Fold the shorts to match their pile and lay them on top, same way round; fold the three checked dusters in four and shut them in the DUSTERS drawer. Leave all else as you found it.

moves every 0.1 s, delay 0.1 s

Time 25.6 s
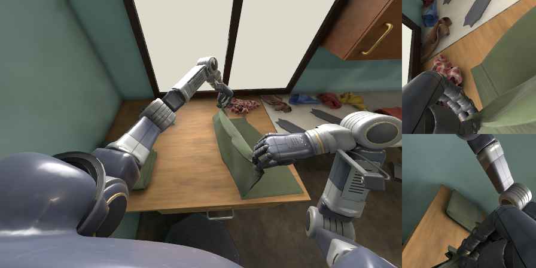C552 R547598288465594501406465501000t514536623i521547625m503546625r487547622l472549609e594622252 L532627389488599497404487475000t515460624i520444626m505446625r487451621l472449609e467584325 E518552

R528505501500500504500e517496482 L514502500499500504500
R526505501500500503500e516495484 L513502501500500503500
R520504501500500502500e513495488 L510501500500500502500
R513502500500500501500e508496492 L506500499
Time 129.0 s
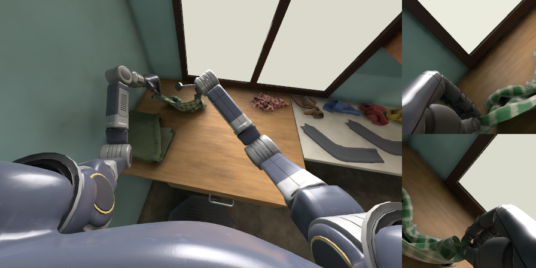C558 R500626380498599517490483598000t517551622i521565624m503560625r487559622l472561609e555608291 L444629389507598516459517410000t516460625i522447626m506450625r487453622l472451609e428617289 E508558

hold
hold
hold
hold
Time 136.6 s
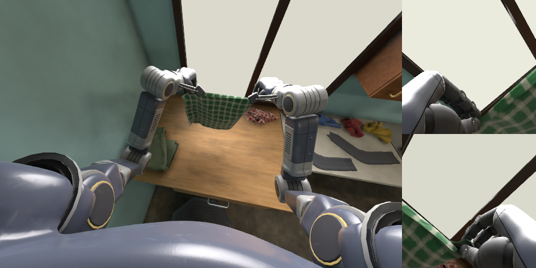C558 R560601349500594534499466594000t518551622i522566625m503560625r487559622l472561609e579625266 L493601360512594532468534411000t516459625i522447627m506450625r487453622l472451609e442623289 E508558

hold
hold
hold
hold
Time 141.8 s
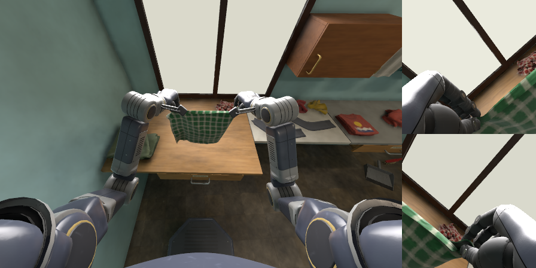C552 R542604354495594534486466593000t518551622i522566625m503560625r487559622l472561609e573628275 L475603357507594533481534408000t516459625i522447627m506449625r487453622l472451609e435625279 E500552

hold
hold
hold
hold
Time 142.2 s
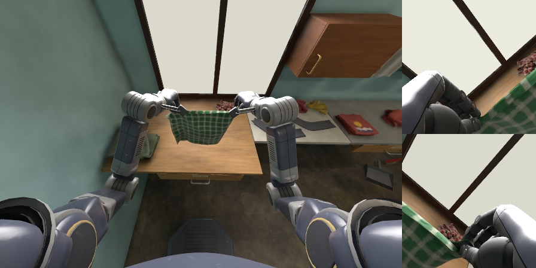C552 R542604354495594534486466593000t518551622i522566625m503560625r487559622l472561609e573628275 L475603357507594533481534408000t516459625i522447627m506449625r487453622l472451609e435625279 E500552

hold
hold
hold
hold
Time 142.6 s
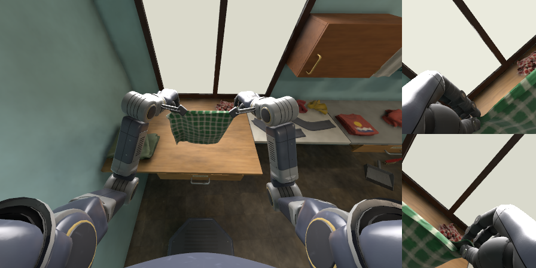C552 R542604354495594534486466593000t518551622i522566625m503560625r487559622l472561609e573628275 L475603357507594533481534408000t516459625i522447627m506449625r487453622l472451609e435625279 E500552

hold
hold
hold
hold
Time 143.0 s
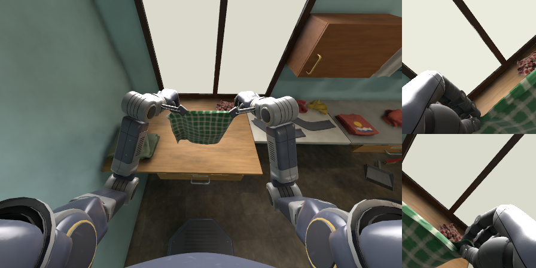C552 R542604354495594534486466593000t518551622i522566625m503560625r487559622l472561609e573628275 L475603357507594533481534408000t516459625i522447627m506449625r487453622l472451609e435625279 E500552

hold
hold
hold
hold
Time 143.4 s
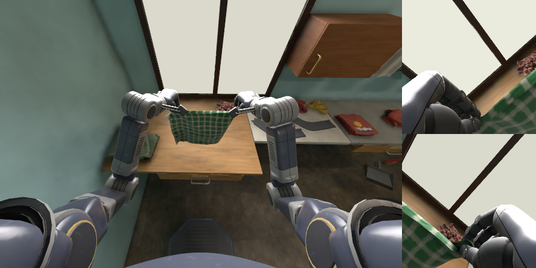C552 R542604354495594534486466593000t518551622i522566625m503560625r487559622l472561609e573628275 L475603357507594533481534408000t516459625i522447627m506449625r487453622l472451609e435625279 E500552

hold
hold
hold
hold
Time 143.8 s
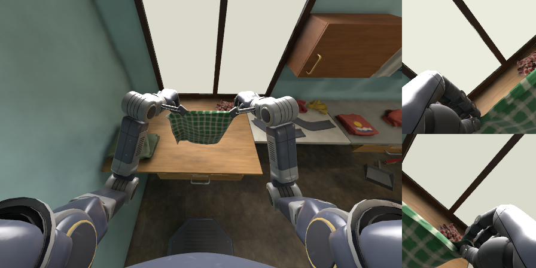C552 R542604354495594534486466593000t518551622i522566625m503560625r487559622l472561609e573628275 L475603357507594533481534408000t516459625i522447627m506449625r487453622l472451609e435625279 E500552

hold
hold
hold
hold
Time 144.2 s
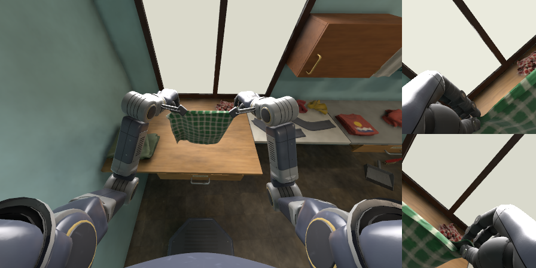C552 R542604354495594534486466593000t518551622i522566625m503560625r487559622l472561609e573628275 L475603357507594533481534408000t516459625i522447627m506449625r487453622l472451609e435625279 E500552

hold
hold
hold
hold
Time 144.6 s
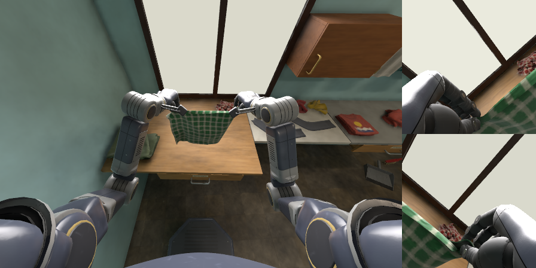C552 R542604354495594534486466593000t518551622i522566625m503560625r487559622l472561609e573628275 L475603357507594533481534408000t516459625i522447627m506449625r487453622l472451609e435625279 E500552

hold
hold
hold
hold
hold
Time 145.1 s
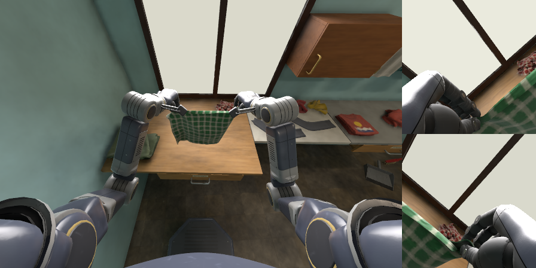C552 R542604354495594534486466593000t518551622i522566625m503560625r487559622l472561609e573628275 L475603357507594533481534408000t516459625i522447627m506449625r487453622l472451609e435625279 E500552

hold
hold
hold
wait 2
R499504497 L499504496
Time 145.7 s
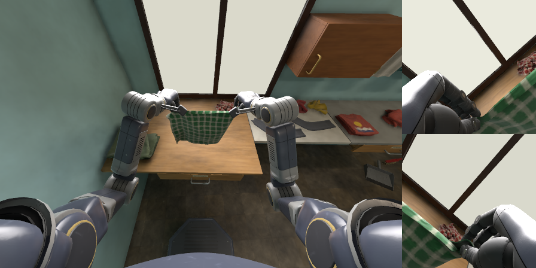C552 R542604354495594534486466593000t518551622i522566625m503560625r487559622l472561609e573628275 L475603357507594533481534408000t516459625i522447627m506449625r487453622l472451609e435625279 E500552

R498510494 L498510493
R497516491500499500500 L497516489500499500500
R496520489 L496521487
R495522488500499500500 L495523486500499500500
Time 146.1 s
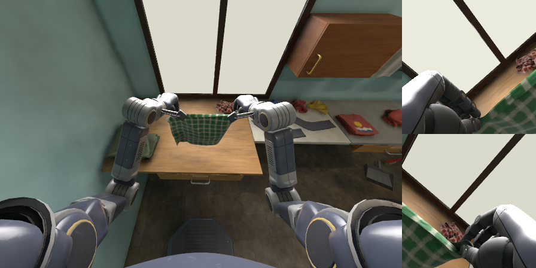C552 R542608352494594534486466593000t518551622i522566625m503560625r487559622l472561609e572630270 L475608354507594533481534408000t516459625i522447627m506449625r487453622l472451609e435628273 E500552

R495522488 L495523486
R495523489 L496523486500499500500
R495523490500499499500 L496523487
R496522490 L496523488500499500500
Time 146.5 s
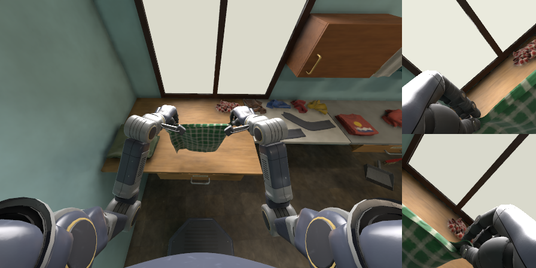C552 R539618348494594534485466593000t518551622i522566625m503560625r487559622l472561609e567636258 L473618349507594533483534408000t516459625i522447627m506449625r487453622l472451609e439635260 E500552

R496521492499499500500 L496522490
R498519502 L498519501499499501500
R499518512498500500500 L499517512498499501500
R500517517497500499500 L500517517497500501500
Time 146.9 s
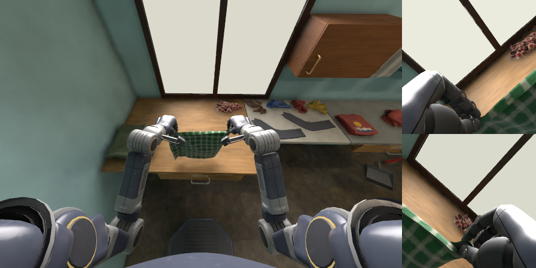C552 R538628347494594533483467593000t518551622i522566625m503560625r487559622l472561609e564638249 L471628346506594533484533407000t516459625i522447627m506450625r487453622l472451609e443638249 E500552

R500516517497500499500 L500516517497500500500
R500516516498500500500 L500516516498500500500
R500515515498500500500 L500515515498500501500
R501514516498500499500 L500515516498500501500
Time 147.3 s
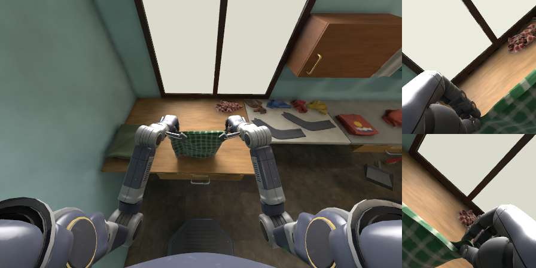C552 R538636354495596528483471594000t518551622i522566625m503560625r487559622l472561609e565637252 L471636354505596529484529406000t516459625i522447627m506450625r487453622l472451609e441637253 E500552

R501515518498500499500 L500515518498500500500
R500515519498500500500 L500515519498500500500
R500515520 L500515520
R501515520499500500500 L500514520499500500500
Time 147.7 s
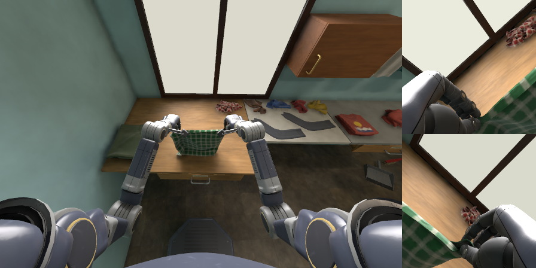C552 R538643362496597525483475595000t518551622i522566625m503560625r487559622l472561609e567636259 L471643362504597525484525405000t516459625i522447627m506450625r487453622l472451609e439635259 E500552

R501514519498500500500 L500514519498500500500
R500514519498500499500 L500514518498500501500e494492517
R500515519 L500515519
R500515519499500500500 L499515520499500500500
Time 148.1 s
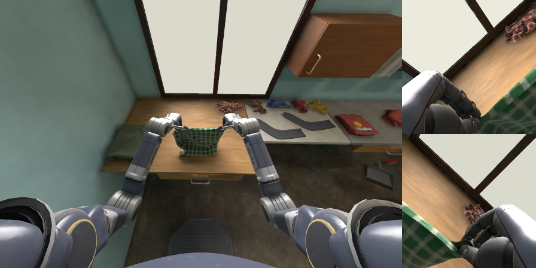C552 R538650371496598522483478596000t518551622i522566625m503560625r487559622l472561609e568633266 L471650371504597522483522404000t516459625i522447627m506450625r487453622l472451609e437632266 E500552

R501514519498500500500e505491519 L500514519498500500500
R501514519e504490519 L500514519
R501515519499501500500e501490519 L500514519499500500500
R500515519498501500500 L500514519498500500500
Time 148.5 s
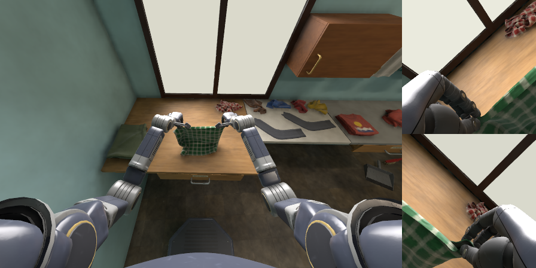C552 R538657380497598519482480596000t518551622i522566625m503560625r487559622l472561609e570629273 L471657380504598519483520403000t516459625i522447627m506450625r487453622l472451609e437629273 E500552

R501514519498500499500 L500515519498500501500
R500514519 L499515520499500501500
R500514520499500500500 L500515520499500500500
R501514520498500500500 L500514519498500500500
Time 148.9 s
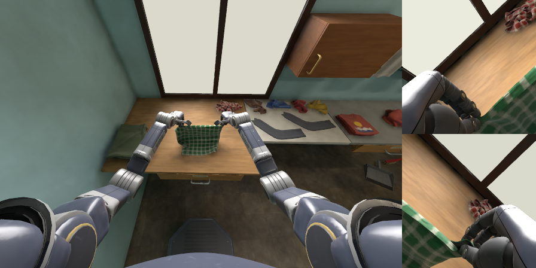C552 R538664389497599516483484597000t518551622i522566625m503560625r487559622l472561609e569624281 L471664389503599516483517403000t516459625i522447627m506450625r487453622l472451609e438623282 E500552

R501514519 L500514518
R500511514499500499500 L500511515499500501500
R500507509 L499507510
R501503504 L499503504
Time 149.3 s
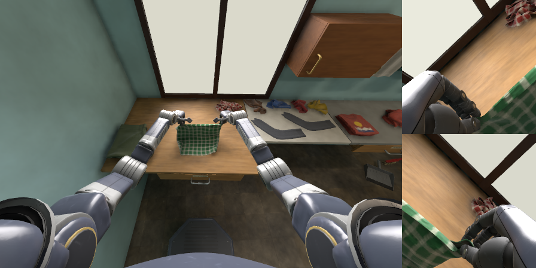C552 R538671398498599513482487598000t518551622i522566625m503560625r487559622l472561609e566618290 L471671398503599513483514402000t516459625i522447627m506449625r487453622l472451609e442617290 E500552

L500500499
hold
hold
hold
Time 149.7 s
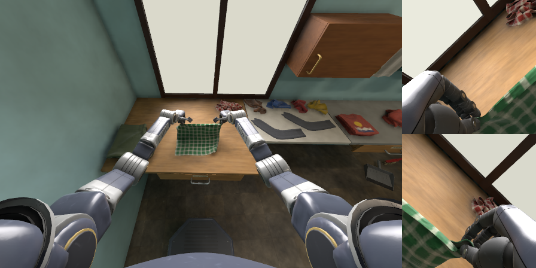C552 R538672399498599513482487598000t518551622i522566625m503560625r487559622l472561609e565616292 L471672399502599513483514402000t516459625i522447627m506449625r487453622l472451609e443615292 E500552

hold
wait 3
R500499497 L500499497 B501500500
R500499496 L499499495 B502500500
R500499495 L499499494 B504500500
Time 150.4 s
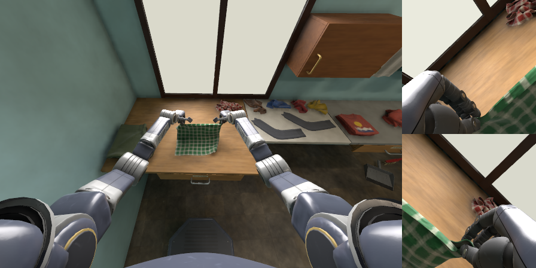C552 R538672399498599513482487598000t518551622i522566625m503560625r487559622l472561609e565616292 L471672399502599514483514402000t516459625i522447627m506449625r487453622l472451609e442615292 E500552

R500499493 L500500493 B506500500
R500500492 L500500492 B507500500
R500500491 L499499491 B508500500
R499499489 L499499490 B509500499
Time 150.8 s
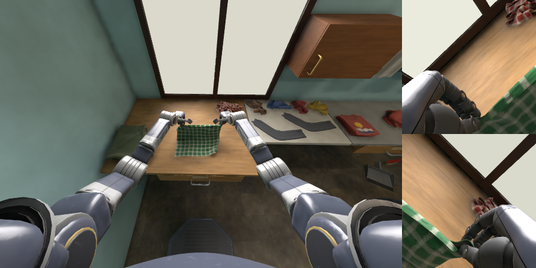C552 R538672397498599513482486598000t518551622i522566625m503560625r487559622l472561609e566619289 L471672396502599514483514402000t516459625i522447627m506449625r487453622l472451609e441618289 E500552

R499498489 L499499488 B510500499
R500499487 L499499487 B511500500
R500499486 L499500486 B513500500
R499500486 L499500486 B514500499
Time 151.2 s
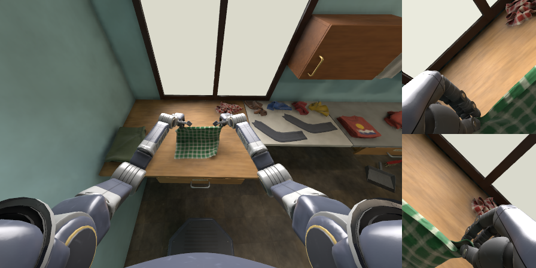C552 R537672392498599513482486597000t518551622i522566625m503560625r487559622l472561609e567622285 L471672392502599514483514402000t516459625i522447627m506449625r487453622l472451609e440621285 E500552

R499500486 L499499485 B514499499
R500499485 L499499484 B515499500
R500499483 L499499483 B515500500
R499499483 L499499483 B516500499
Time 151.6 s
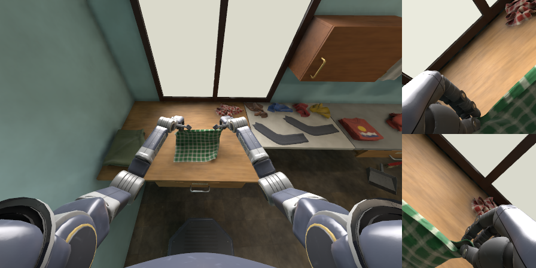C552 R537672386498599513482486597000t518551622i522566625m503560625r487559622l472561609e568626279 L471672385502599514483514402000t516459625i522447627m506449625r487453622l472451609e439626279 E500552

R499499483 L499499483 B516500499
R499500483 L499500483 B516500500
R499500483 L499500483500499500500e497506487 B516500500
R500499483 L499499482 B516500499
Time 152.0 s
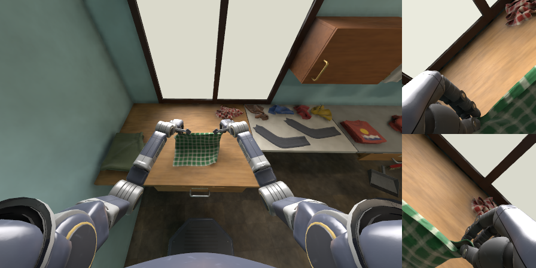C552 R537672379498599513482486597000t518551622i522566625m503560625r487559622l472561609e568630272 L470672378502599514483514402000t516459625i522447627m506449625r487453622l472451609e438630272 E500552

R500499484 L499499483 B516500499
R499500484 L499500484 B515499500
R499500484 L499500484 B515499500
R500499485500499500500 L500499485 B514500499
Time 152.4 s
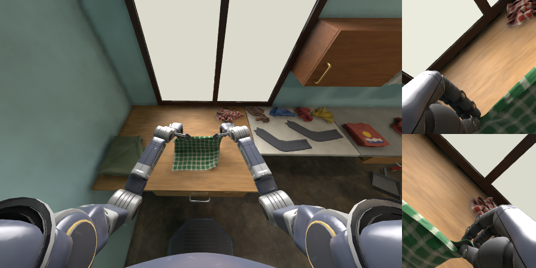C552 R537672372498599513482486597000t518551622i522566625m503560625r487559622l472561609e567633265 L470672371502599514484514402000t516459625i522447627m506449625r487453622l472451609e438633265 E500552

R500499486 L500499486 B514500499
R499500487 L499499487 B513500500
R499499488 L499499487 B511500500
R500499488 L499500488 B510500500
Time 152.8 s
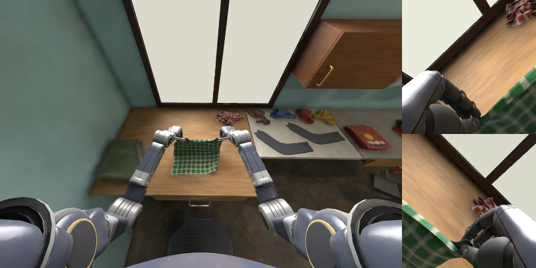C552 R536672366498599514482486597000t518551622i522566625m503560625r487559622l472561609e566635260 L470672365502599514484514402000t516459625i522447627m506449625r487453622l472451609e439635259 E500552

R500499489 L499499489 B509500500
R500499491 L500499491 B508500500
R500500493 L499500493 B507500499
R500500494 L499499494 B506500499
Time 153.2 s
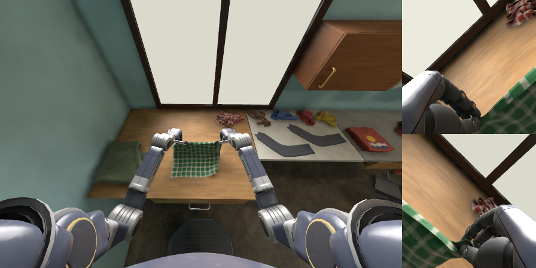C552 R536672362498599513482486597000t518551622i522566625m503560625r487559622l472561609e565637255 L470672361502599514484514402000t516459625i522447627m506449625r487453622l472451609e441636255 E500552

R500499496 L500499496 B504500500
R500499497 L500500497
L500499497
hold
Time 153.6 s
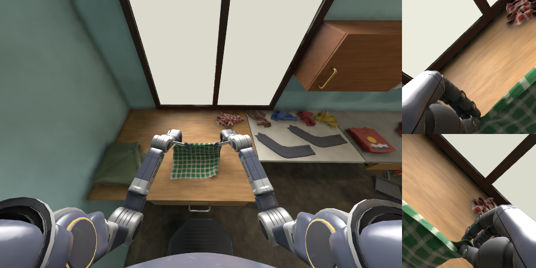C552 R536672360498599513482487597000t518551622i522566625m503560625r487559622l472561609e565637253 L469672359502599514484514402000t516459625i522447627m506449625r487453622l472451609e441637252 E500552

hold
hold
hold
hold
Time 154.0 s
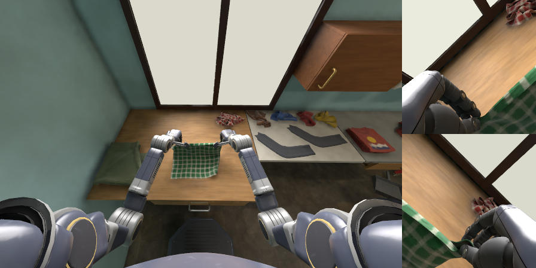C552 R536672360498599513482486597000t518551622i522566625m503560625r487559622l472561609e565637254 L469672359502599514484514402000t516459625i522447627m506449625r487453622l472451609e441637253 E500552

hold
hold
hold
R500499499e501506502 L500499499e499506502
Re501510503 Le499510503
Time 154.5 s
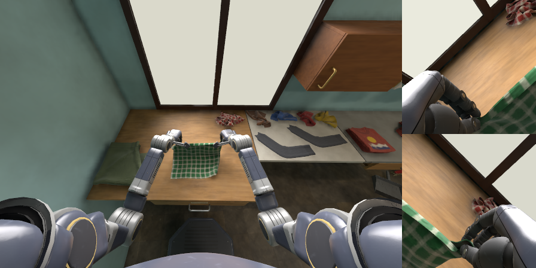C552 R536671360498599513482486597000t518551622i522566625m503560625r487559622l472561609e565637254 L470672359502599514484514402000t516459625i522447627m506449625r487453622l472451609e441637253 E500552

R500498499e501511504 L500498499e498511504
Re502512505 Le498512505
Re502514506 Le498514506
Re502516507 Le497515507
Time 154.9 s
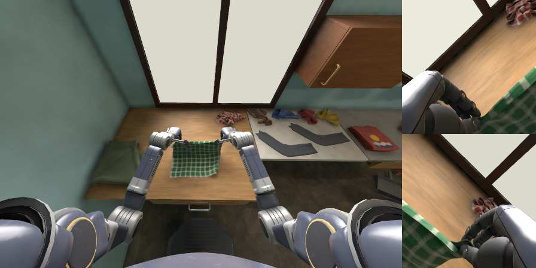C552 R536665360498599513482487597000t518551622i522566625m503560625r487559622l472561609e565636255 L470665359502599514484514402000t516459625i522447627m506449625r487453622l472451609e441636254 E500552

Re503517508 Le497516508
Re503517508 Le497517508
Re503517509 Le497517509
Re503517510 Le497517510
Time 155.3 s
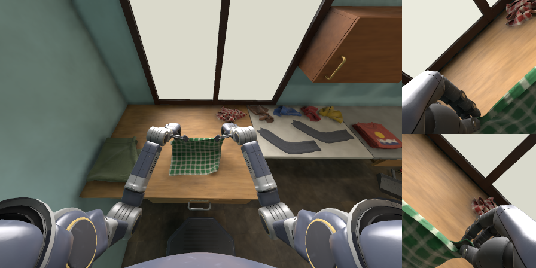C552 R536657360498599513482486597000t518551622i522566625m503560625r487559622l472561609e566635258 L470657359502599514484514402000t516459625i522447627m506449625r487453622l472451609e440635257 E500552

Re503517510 Le497517510
Re503516511 Le497516511
Re503516511 Le497516511
Re503516511 Le496516512
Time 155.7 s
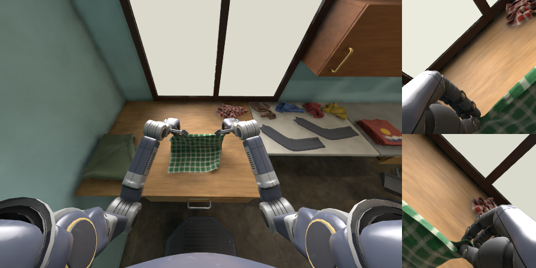C552 R536648360498599513481486597000t518551622i522566625m503560625r487559622l472561609e567634261 L470648359502599514484514402000t516459625i522447626m506449625r487453622l472451609e438633260 E500552

Re503515511 Le496514511
Re503512510 Le497512510
Re502510508 L500500499e498510508
R501500499e501508507 Le498508507
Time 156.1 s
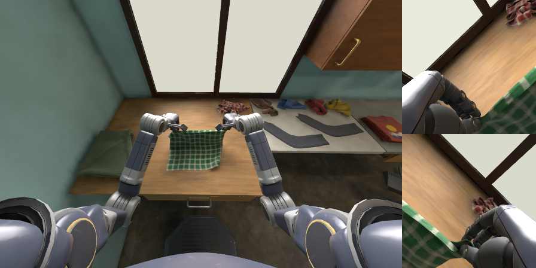C552 R536640360498599513482486597000t518551622i522566625m503560625r487559622l472561609e568632266 L470640359502599514484514402000t516459625i522447627m506449625r487453622l472451609e437632265 E500552

Re501506505
R500500499
hold
hold
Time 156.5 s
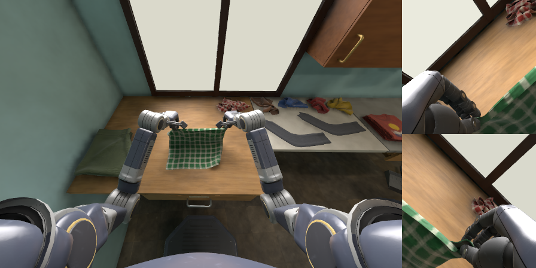C552 R536637360498599513481486597000t518551622i522566625m503560625r487559622l472561609e569632268 L470637359502599514484514402000t516459625i522447627m506449625r487453622l472451609e436632267 E500552

hold
hold
R500503503499500500500 L500503503499500500500
R501506507 L500507507
R501510511498500500500 L500510511498500501500
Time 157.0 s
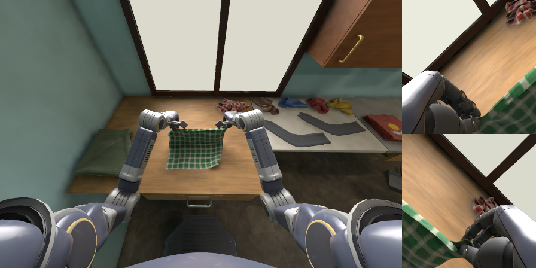C552 R536638361498599512481487597000t518551622i522566625m503560625r487559622l472561609e569632268 L470638360502599513484513402000t516459625i522447627m506449625r487453622l472451609e436632268 E500552

R500513514497500499500 L500513514497500501500
R500513516497500499500 L500513516497500500500
R501513516497500500500 L500513516497500500500
R501513515497500500500 L500513515497500501500
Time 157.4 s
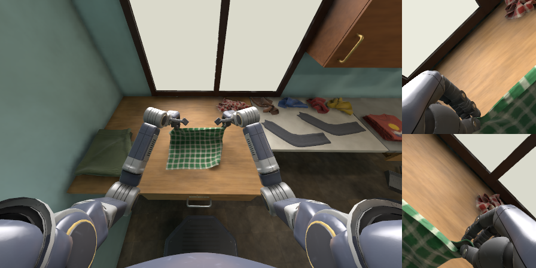C552 R536644368499600508481492598000t518551622i522566625m503560625r487559622l472561609e569630273 L470644367502600508484508402000t516459625i522447627m506449625r487453622l472451609e436629272 E500552

R501513515498500499500 L500513515497500501500
R501513515498501499500 L499513515497500501500
R501513516497501500500 L500513515498500500500
R501514515497500500500 L500514515497500500500
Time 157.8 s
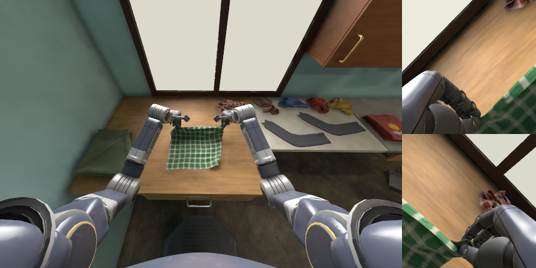C552 R536650375499600503482497598000t518551622i522566625m503560625r487559622l472561609e569627278 L470650374500600503484503401000t516459625i522447627m506449626r487453622l472451609e436626278 E500552

R501514515497500499500 L499514516497500501500
R501513516496500499500 L500513516496500501500
R500513516495500499500 L500513515495500501500
R500514515494500499500 L500514515495500502500
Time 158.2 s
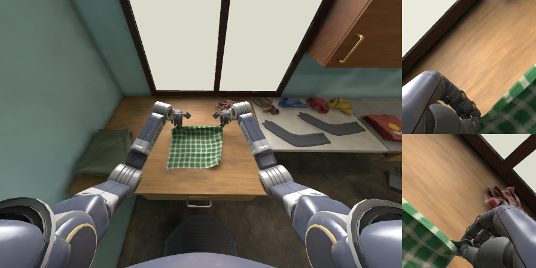C552 R537657382500600496482504598000t518552622i522566625m503560625r487559622l472561609e568622285 L470657381500600496484496401000t516459625i522447627m506449626r487453622l472451609e438621284 E500552

R500514515494500499500 L499514516494500501500
R500514516495500499500 L499514516494500501500
R501513515495500498500 L500513515495500501500
R501510512496500498500 L500510512496500501500
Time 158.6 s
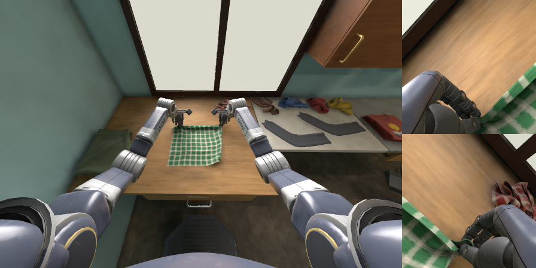C552 R536664389502599487482513597000t518552622i522566625m503560625r487559622l472561609e564614294 L470664388498599487484487402000t516459625i522447627m506449626r487453622l472451609e441613293 E500552

R500507508497500499500 L499507507497500501500
L499503502
L499500500
hold
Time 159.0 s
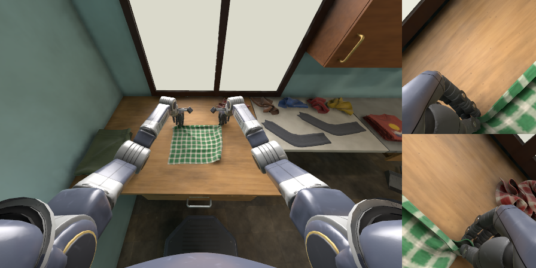C552 R536666392503598483482518597000t518552622i522566625m503560625r487559622l472561609e560607300 L469666391498598483484483403000t516459625i522447627m506449626r487453622l472451609e445607299 E500552

hold
R501503502 L500502501
R501505504 L500505504
R500503503
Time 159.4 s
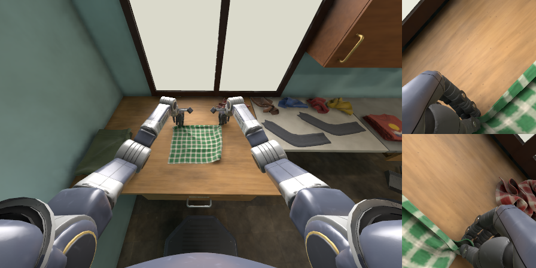C552 R536667393504598483482517597000t518552622i522566625m503560625r487559622l472561609e560607301 L470667392497599483484483403000t516459625i522447627m506449626r487453622l472451609e446607300 E500552

hold
Rm501488495 L499500498
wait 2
Rr500499500
hold
Rt500516490i499487496m501493496r500501500l500501500 Lt503473487i497516493m498505496r500496500l500496501
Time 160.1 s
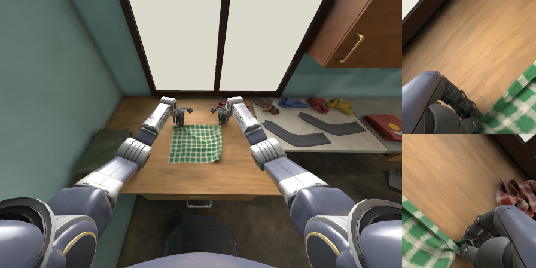C552 R536668394503598483482517597000t519552621i522566625m503559625r487559622l472561609e559605302 L470668393497599483484483403000t516459625i522447627m506449626r487453622l472451609e447605301 E500552

Rt497494500i499494499m501500499r500504500l500504500 Lt500494496i498501498m498494499r499486501l499489501
Rt496478503i499498501m501505500r500506500l500506500 Lt500510500i499491499m498488500r500485500l500485501
Rt495475504m501507501 Lt500514500i501488499m500486500r501490499l500488500
Rt496476503 Lt500516501i501488499r501493499
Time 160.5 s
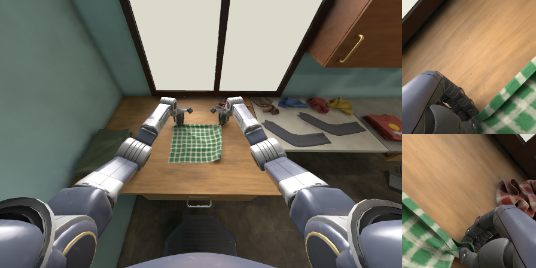C552 R536668393504598483482517597006t517541623i521564625m504561625r487563622l472566609e559605301 L469668393497598483484483403005t515462623i521442625m504442625r487440622l472439610e447605300 E500552

Rt499491501m500502500 Lt500507500i500493500m500496500l501495499
Rt500499500i500502500 Lt500501500i500497500
hold
hold
